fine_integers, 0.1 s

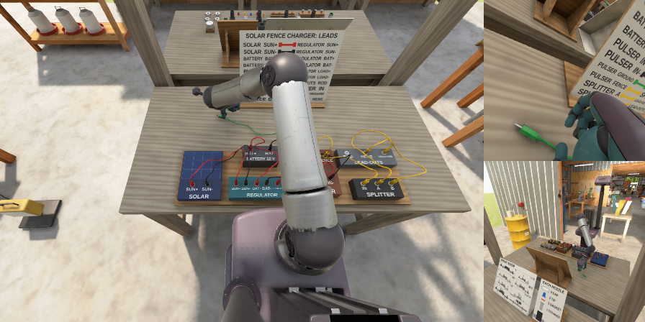R 658 219 903, 0 0 -100, 89 -45 0, 13, tips 17 27 106, 17 67 108, 6 43 74, -10 40 66, -21 39 60. Base. Head 0 62. Camera 8 155 1642, 47 0 -88, 0 -100 0
65805,21884,90315,-26753,-16457,-11,1280,1732,2719,10623,1728,6667,10765,612,4331,7437,-970,3981,6613,-2138,3879,5972,0,0,0,-8,10810

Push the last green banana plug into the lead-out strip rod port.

66503,23275,88616,-26683,-16575,11,1289,1735,2712,10624,1711,6700,10756,608,4344,7405,-979,3994,6667,-2123,3920,5996,-12,1,-1,-7,10808
